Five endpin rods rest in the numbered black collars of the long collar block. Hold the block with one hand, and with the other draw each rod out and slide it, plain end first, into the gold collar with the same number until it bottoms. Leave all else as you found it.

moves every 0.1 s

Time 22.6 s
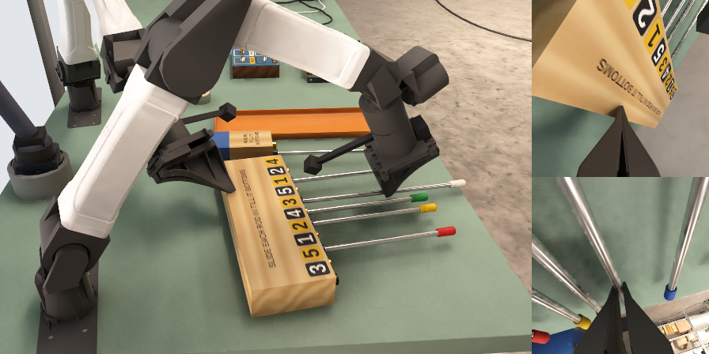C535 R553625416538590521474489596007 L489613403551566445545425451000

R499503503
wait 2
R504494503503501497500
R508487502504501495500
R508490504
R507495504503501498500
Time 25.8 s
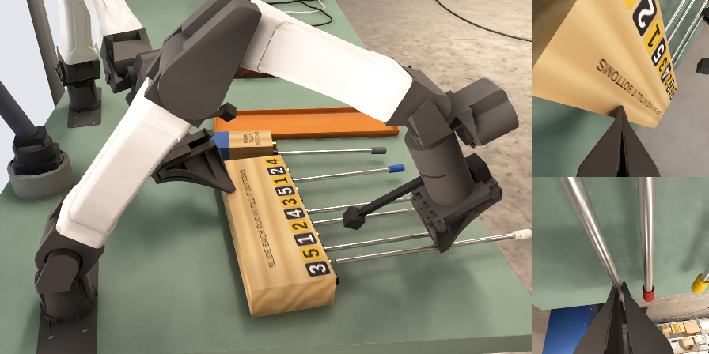C535 R565624381544590508473504596007 L489613403551566445545425451000

hold
R505490499
hold
R504490500500500497500
R502490499500500498500
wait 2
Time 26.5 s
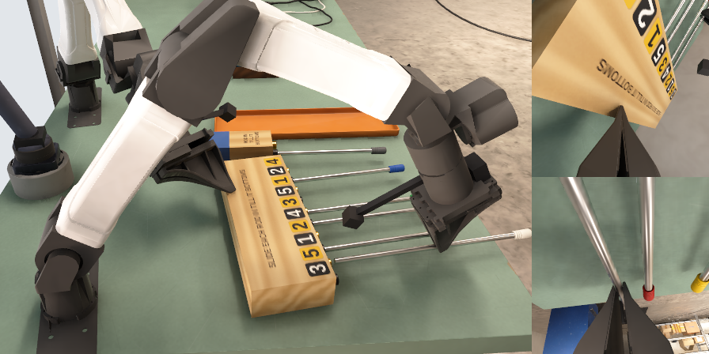C535 R565624381543590508473504596007 L489613403551566445545425451000

hold
R503490500
R501490500
R501492498
R502494497
R501495499
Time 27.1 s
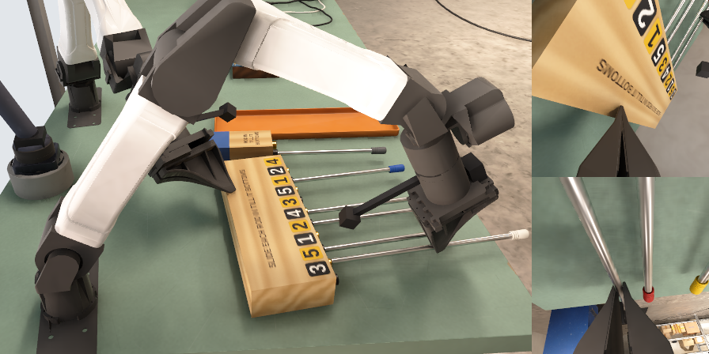C535 R564623381543590508473504596007 L489613403551566445545425451000

R500494499
R497494498500500498500
R494494497500500500500
R494495498500500501500
R497495499
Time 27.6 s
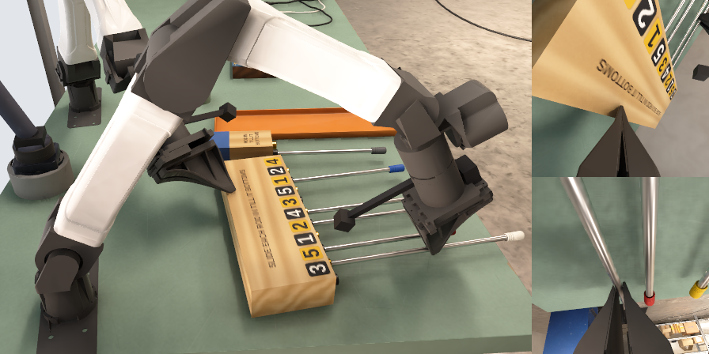C535 R562624380543590508473504596007 L489613403551566445545425451000

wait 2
R499493500
R498493501499500499500
R496493498499500500500
R494494498499500501500
R493494499
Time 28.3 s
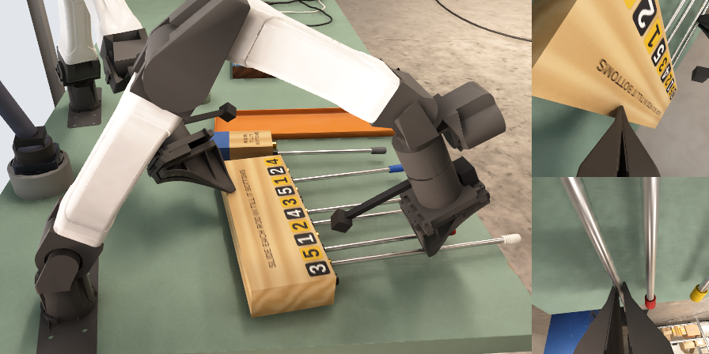C535 R560625380542591507473505596007 L489613403551566445545425451000

R493493497
hold
hold
hold
R496493499
R492492498500500499500
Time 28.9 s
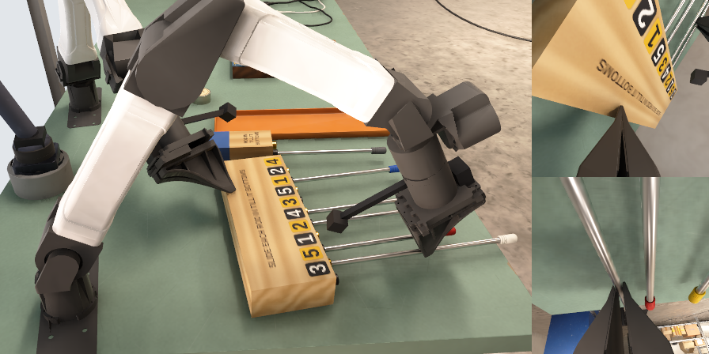C535 R559625380542590507473505596007 L489613403551566445545425451000

R474495492500500502500
R454499488499500504500
R446500486499500505500
R446501487
R456502490
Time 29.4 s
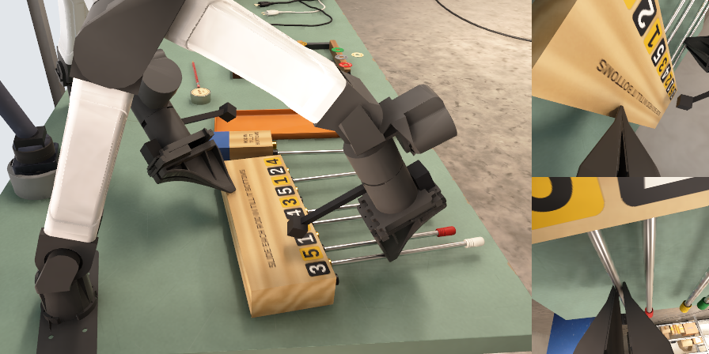C535 R546624377543590508473504596007 L489613403551566445545425451000

R467502492
R482499495499500503500
R491497498500500501500
hold
R495497498
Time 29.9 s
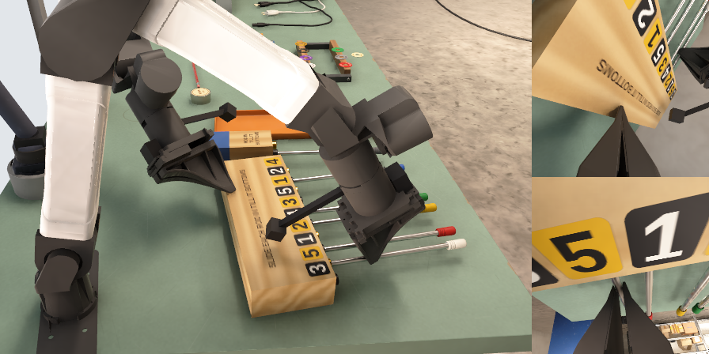C535 R539624375543590508473505596007 L489613403551566445545425451000

hold
hold
R495496498500500501514
hold
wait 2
R497494499
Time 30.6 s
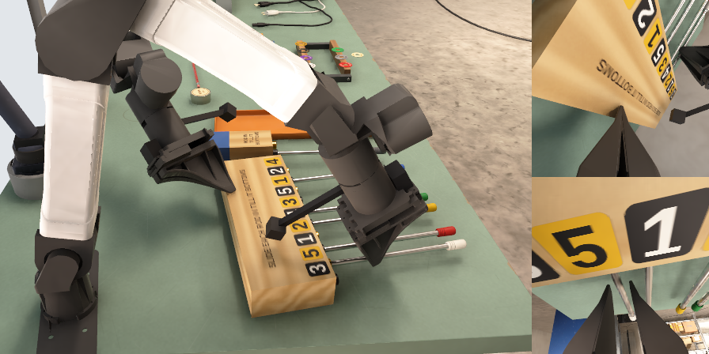C535 R539623375544589508473505596021 L489613403551566445545425451000

R501484500499500501500
R504476503
R503475507
R498483514500500501500
R494492518500500503500
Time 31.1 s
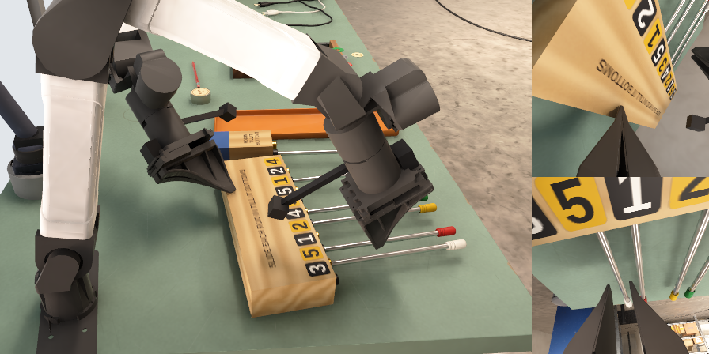C535 R539616378542590507473505596021 L489613403551566445545425451000

R494501516500501503500
R497511510
R499518505
R500522502
R499522501
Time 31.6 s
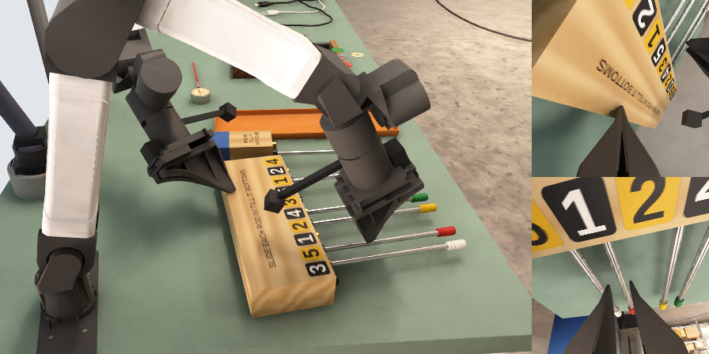C535 R538619382540591507473504596021 L489613403551566445545425451000

R499520501
R499515501
hold
hold
hold
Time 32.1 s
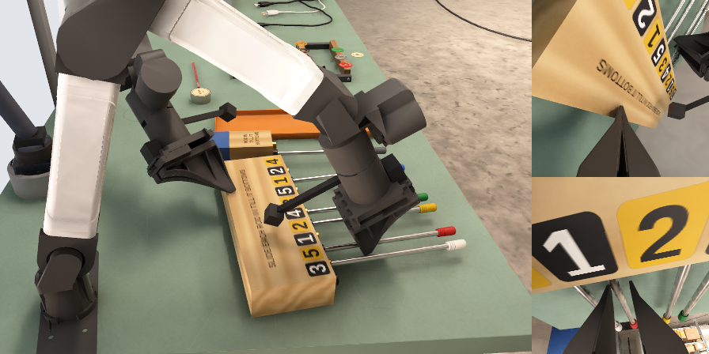C535 R538625383540591507473504596021 L489613403551566445545425451000

R500503499499500500479
hold
hold
hold
R505500502500500499500
R516496503500500497500
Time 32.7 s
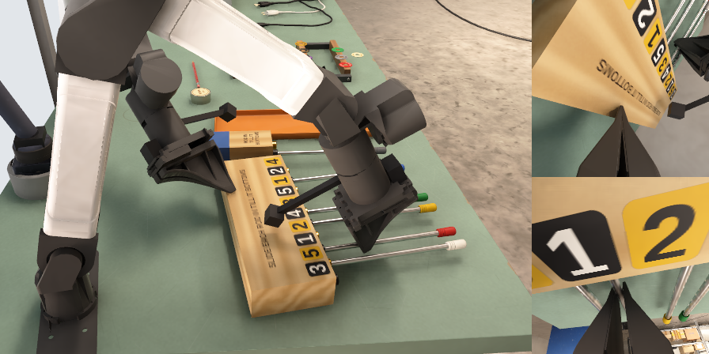C535 R538625383540591507473505596007 L489613403551566445545425451000

R531493506501500495500
R543491509501500494500
R548491510501500494500
R549491510
R542492508501501496500
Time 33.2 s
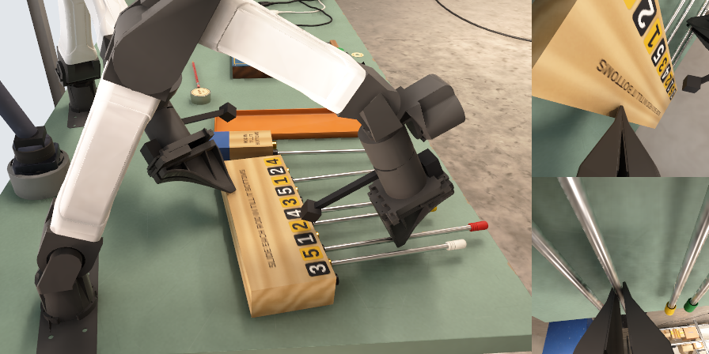C535 R553625385541591507472505596007 L489613403551566445545425451000

R533493506500501498500
R522494504
R513494501
hold
hold
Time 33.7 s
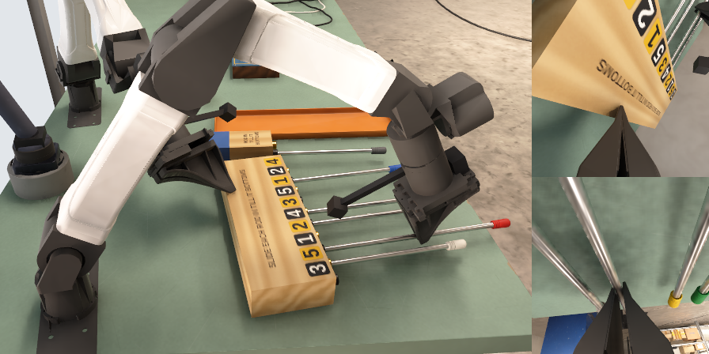C535 R560625387541591506473505596007 L489613403551566445545425451000

R518492505501500496500
R528490509502499495500
R526489506501500496500
R514489503500500499500
R506480503500500499500
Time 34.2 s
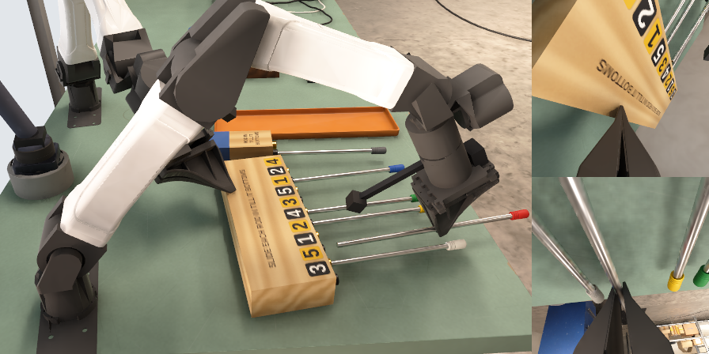C535 R567623389542590507472505596007 L489613403551566445545425451000

R504471506501501498500
R501473515503501498500
R498480525505500498500
R495490536506500499500
R494495543506500500500
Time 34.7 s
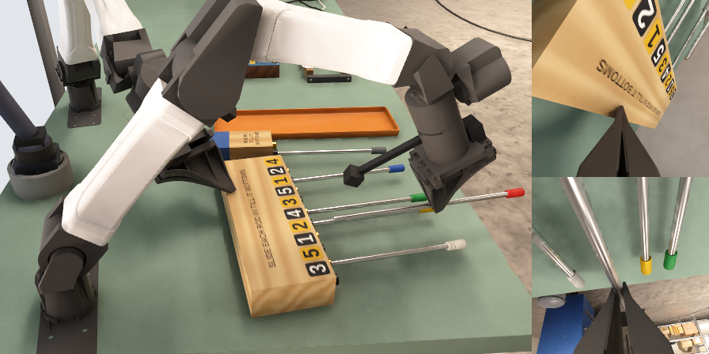C535 R565617397541591511473501596007 L489613403551566445545425451000

R494494547507500499500
R493494547507500499500
R491496546507500500500
R492498544507500500500
R494506535506500500500
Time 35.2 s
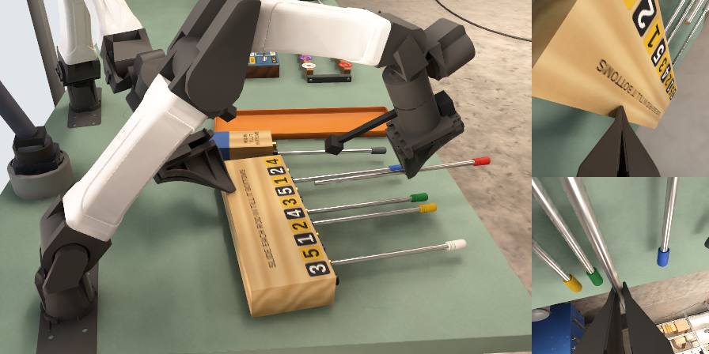C535 R560616419539590520473491596007 L489613403551566445545425451000

R497514523505501499500
R498513514503500497500
R497508506502500497500
R496500501
R497492501
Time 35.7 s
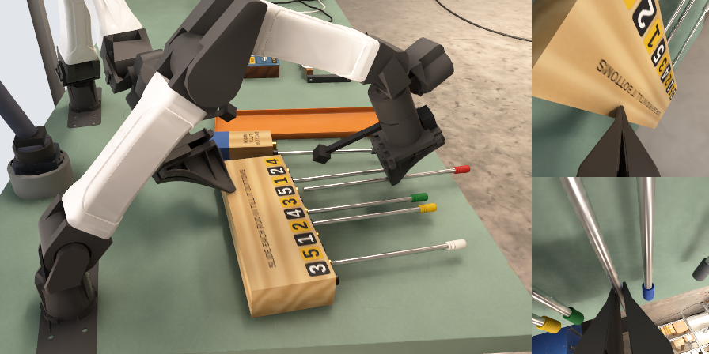C535 R557624424538590522473488596007 L489613403551566445545425451000

hold
hold
hold
hold
R502489503
R500489503
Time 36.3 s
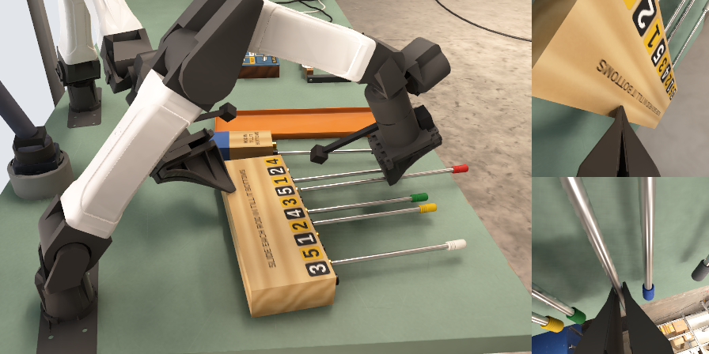C535 R556624424539589522473488596007 L489613403551566445545425451000

R499490503
R500491504
R500492504
R500493503
R498494502
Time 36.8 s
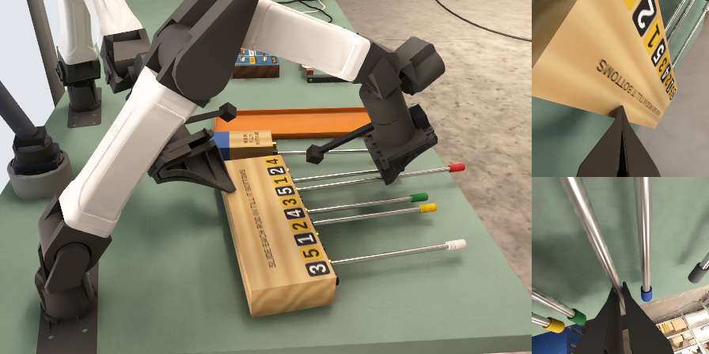C535 R555624424540589523473488595007 L489613403551566445545425451000

R497494502
R493494501501500500500
R490496501501500502500
R493496501
R497493503
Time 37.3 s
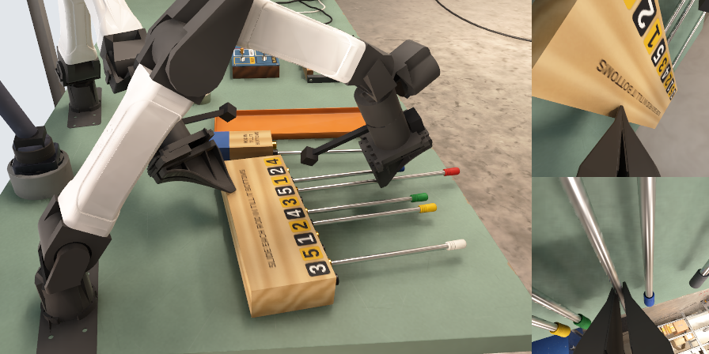C535 R552625423538590523474487596007 L489613403551566445545425451000

hold
hold
R498492503500499499500
R494492502
R485494500500499502500
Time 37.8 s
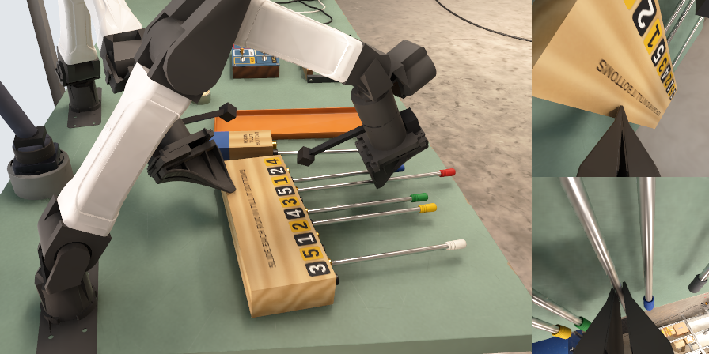C535 R550625423537590522473488596007 L489613403551566445545425451000

R477497497500499504500
R468497494
R458499491
R452500489
R452501489499499504500
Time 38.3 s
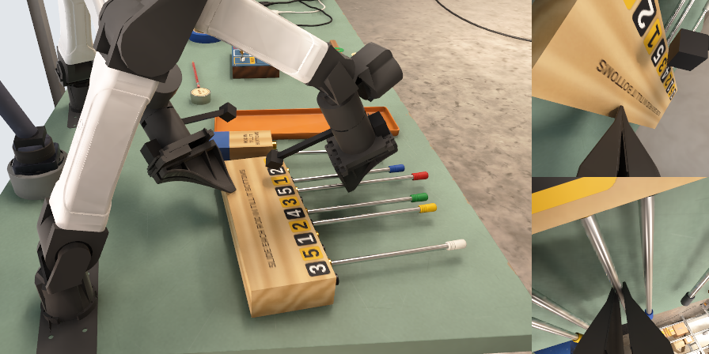C535 R536625419537590522473487596007 L489613403551566445545425451000

R459501491
R469501493499499503500
R482499497499500502500
R491498499500500501500
hold
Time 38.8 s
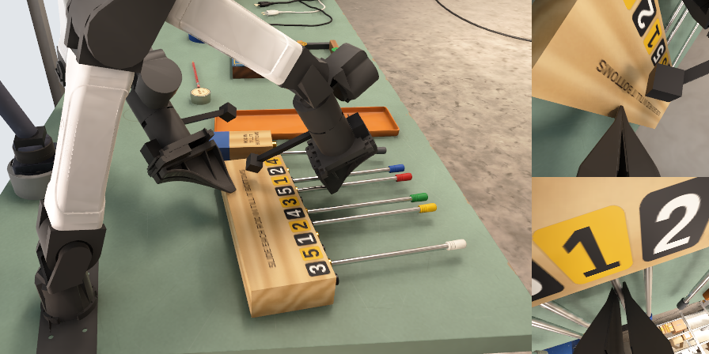C535 R530625418539589522473488596007 L489613403551566445545425451000

R491498499
hold
hold
R491497499499500502514
hold
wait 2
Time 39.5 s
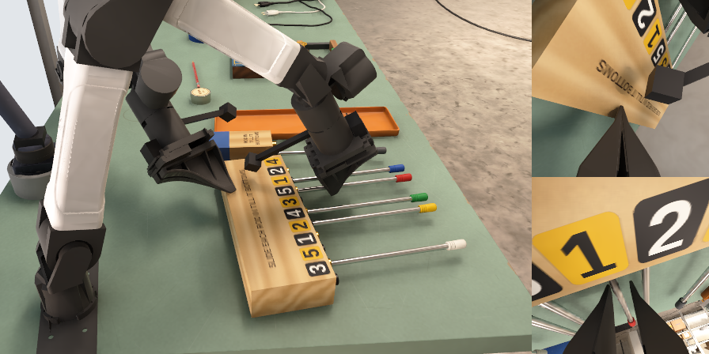C535 R530625418540589522473488596021 L489613403551566445545425451000

R497492496500500502500
R504481494500500500500
R506474498502500499500
R503474506503501500500
R498482513504501501500
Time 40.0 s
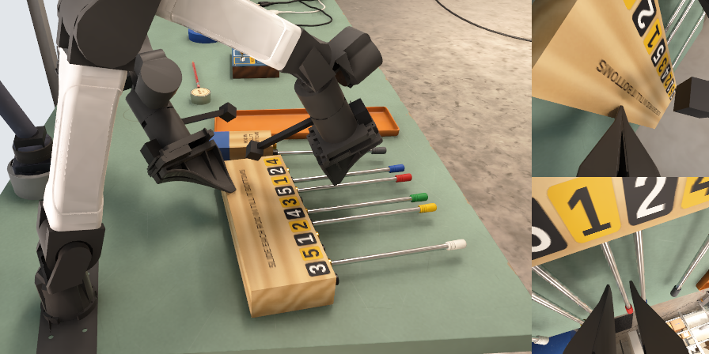C535 R530618418539589524473486595021 L489613403551566445545425451000

R497491516505501502500
R495500516505500502500
R495509511504500502500
R496517507
R496523506
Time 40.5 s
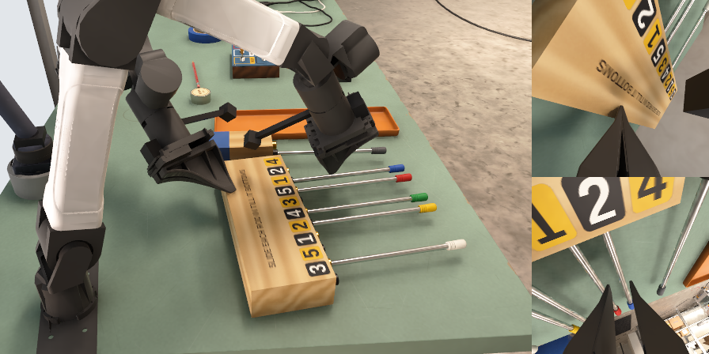C535 R529618423537588529475480595021 L489613403551566445545425451000

R497523506
R497519505
R497513503
R498508502
hold
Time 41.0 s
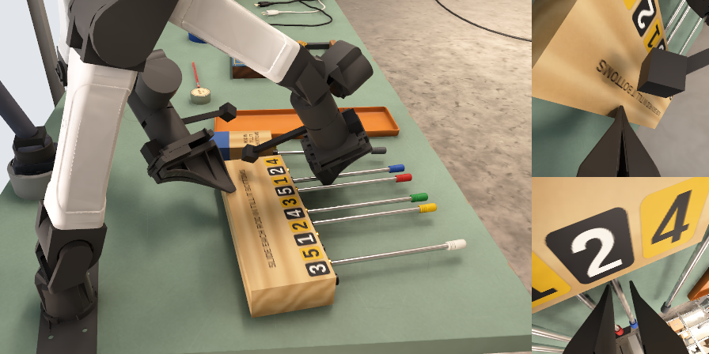C535 R528625425537588529475479594021 L489613403551566445545425451000

hold
hold
R499503500499500501479
hold
hold
hold
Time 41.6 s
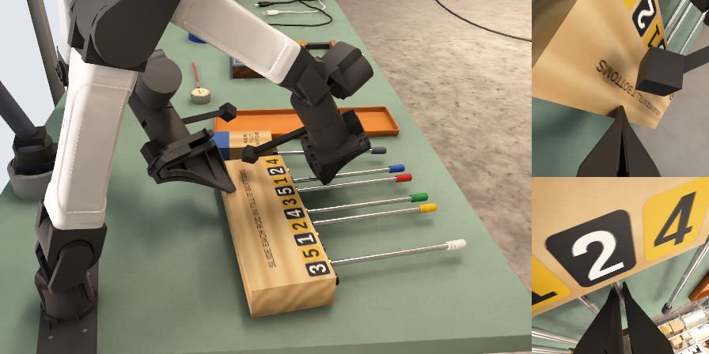C535 R528626425536589529475480595007 L489613403551566445545425451000

R506499502500500499500
R517495505502501497500
R529492509503500495500
R540490512503500495500
R546489513
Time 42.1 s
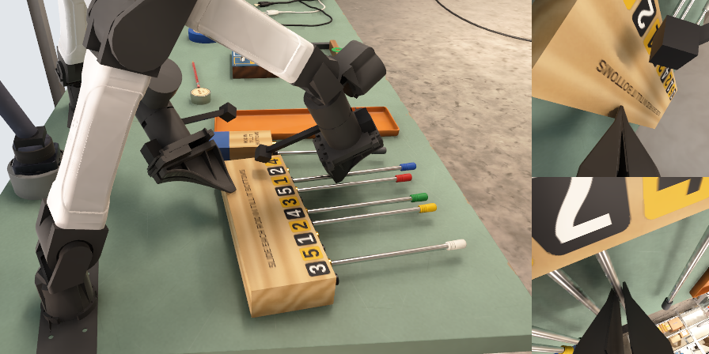C535 R534626426537588529475480595007 L489613403551566445545425451000

R546489513
R538490512503500497500
R530492510502500499500
R521493508502499500500
R512492505
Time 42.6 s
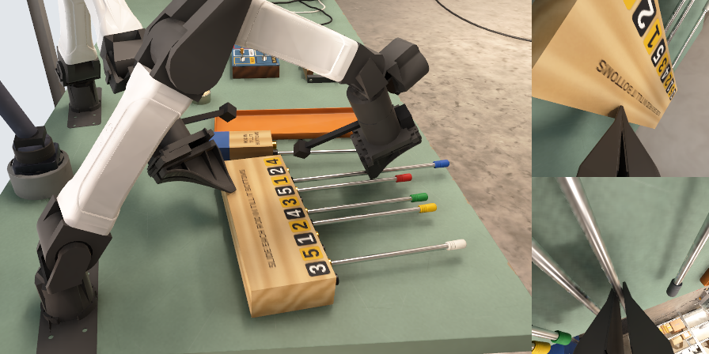C535 R550626430536589528475480595007 L489613403551566445545425451000

hold
hold
R518491506503500496500
R528490508504501494500
R526489508503500495500
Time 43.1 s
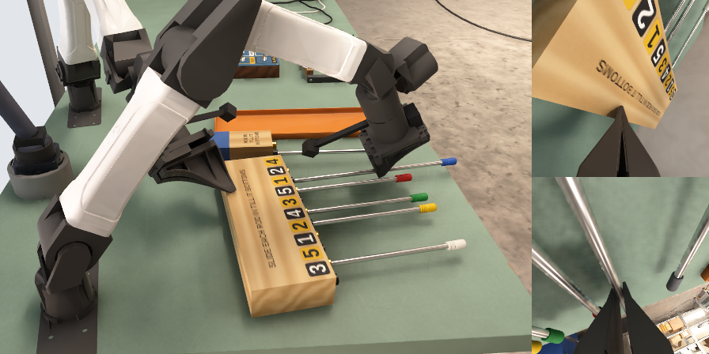C535 R553626430537588529474480595007 L489613403551566445545425451000

R514488505502499499500
R507478503502499500500
R505468499502500498500
R506469490500500497500
R508475480499500496500
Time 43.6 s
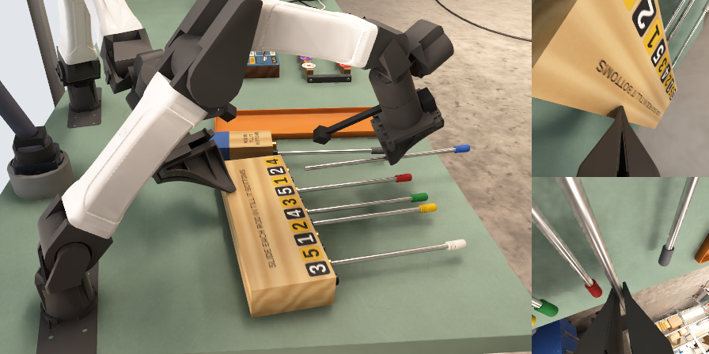C535 R558619430538588529474480594007 L489613403551566445545425451000

R511482468497500496500
R513485460496500496500
R514488457495500496500
R513490456495500496500
R512492456494500497500
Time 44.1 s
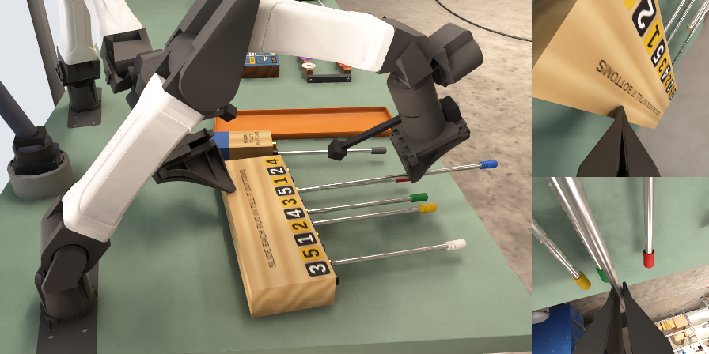C535 R563616411540589521474489596007 L489613403551566445545425451000

R512495457495500497500
R511501467496500497500
R508508478498500497500
R505509488499500496500
R500509494
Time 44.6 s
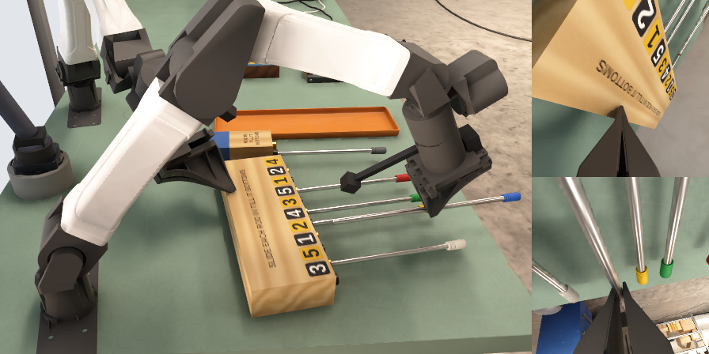C535 R565621396541590515474496596007 L489613403551566445545425451000

R497502498
R496496500
R500491498
R503490499
hold
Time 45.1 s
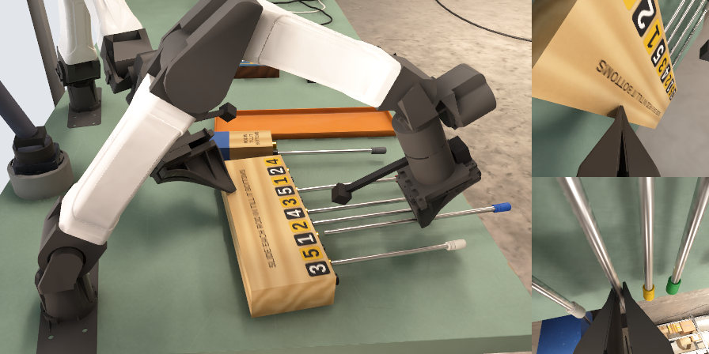C535 R562624395541590515474496596007 L489613403551566445545425451000

hold
R502492501501499497500
R499493503500498497500
R498494501
R499494501
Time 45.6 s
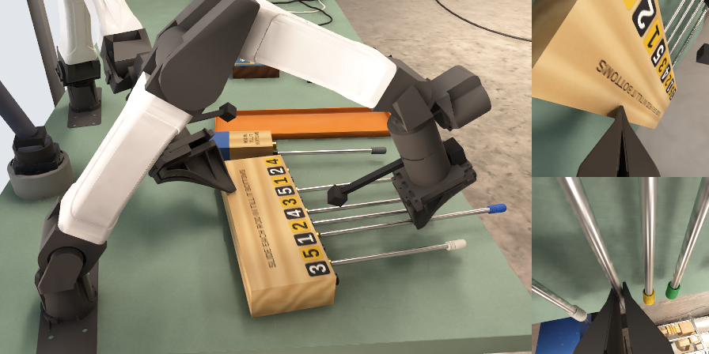C535 R561625395541590514472497596007 L489613403551566445545425451000

R500493502
R501493503
R501493502
R500494502
R497495501501500499500
